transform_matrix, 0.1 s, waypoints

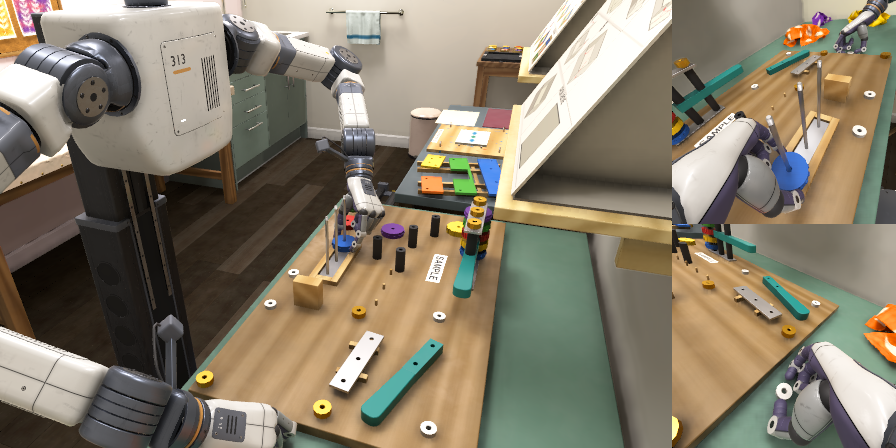R 416 -362 -3, -16 39 -91, 93 38 0, 16, tips 17 25 106, 17 68 108, 6 44 74, -10 40 66, -22 39 60. L 375 116 46, -26 -33 -91, -79 61 0, 33, tips 16 -12 124, 15 -75 125, 6 -45 63, -10 -43 56, -22 -41 51. Base. Camera 687 -747 567, -32 83 -46, 93 36 -1
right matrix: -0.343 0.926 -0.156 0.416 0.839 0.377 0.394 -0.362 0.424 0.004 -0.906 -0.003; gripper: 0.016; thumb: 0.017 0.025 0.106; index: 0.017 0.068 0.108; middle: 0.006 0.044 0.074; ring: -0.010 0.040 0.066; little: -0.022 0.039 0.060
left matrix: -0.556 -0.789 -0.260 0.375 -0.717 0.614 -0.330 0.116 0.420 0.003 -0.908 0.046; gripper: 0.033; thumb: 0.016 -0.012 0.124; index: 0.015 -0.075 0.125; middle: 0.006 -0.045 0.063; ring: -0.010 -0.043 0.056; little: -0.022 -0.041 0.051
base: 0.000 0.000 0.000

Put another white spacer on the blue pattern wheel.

right matrix: -0.336 0.930 -0.149 0.416 0.846 0.368 0.386 -0.362 0.413 0.004 -0.911 -0.004; gripper: 0.007; thumb: 0.017 0.030 0.106; index: 0.018 0.060 0.108; middle: 0.006 0.044 0.075; ring: -0.010 0.041 0.066; little: -0.021 0.039 0.060
left matrix: -0.551 -0.795 -0.254 0.375 -0.719 0.607 -0.339 0.116 0.424 -0.004 -0.906 0.046; gripper: 0.040; thumb: 0.015 -0.006 0.124; index: 0.015 -0.081 0.126; middle: 0.006 -0.044 0.063; little: -0.021 -0.041 0.051
